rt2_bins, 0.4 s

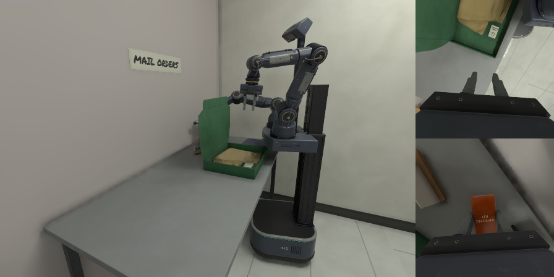R 670 -142 67, 7 5 -100, 63 -78 0, 49. L 285 400 402, 9 0 -100, -100 -1 -9, 35. Base. Camera 282 1443 520, 21 -94 -27, -98 -21 -2

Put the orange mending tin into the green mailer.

0 103 107 163 128 127 126 164 128 128 128 128 128 128 174 128 128 128
